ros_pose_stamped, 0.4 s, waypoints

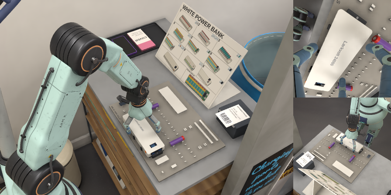R 393 148 49, 13 2 -99, 99 1 13, 115, tips 0 -66 147, 56 33 147, -56 33 147. Base. Camera 40 -531 1062, 32 59 -74, 88 -48 0
pose: {position: {x: 0.3929, y: 0.1480, z: 0.0491}, orientation: {x: 0.701, y: 0.711, z: 0.051, w: 0.038}}
gripper: {position: 0.1148}
thumb: {thumb_x: 0.0000, thumb_y: -0.0662, thumb_z: 0.1466}
index: {index_x: 0.0556, index_y: 0.0330, index_z: 0.1471}
middle: {middle_x: -0.0563, middle_y: 0.0332, middle_z: 0.1469}
base: {forward: 0.0000, left: 0.0000, turn_left: 0.000}

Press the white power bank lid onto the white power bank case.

pose: {position: {x: 0.3792, y: 0.1416, z: 0.0646}, orientation: {x: 0.702, y: 0.711, z: 0.038, w: 0.024}}
gripper: {position: 0.1147}
thumb: {thumb_x: 0.0000, thumb_y: -0.0656, thumb_z: 0.1466}
index: {index_x: 0.0553, index_y: 0.0333, index_z: 0.1467}
middle: {middle_x: -0.0560, middle_y: 0.0328, middle_z: 0.1469}
base: {forward: 0.0002, left: 0.0000, turn_left: 0.000}
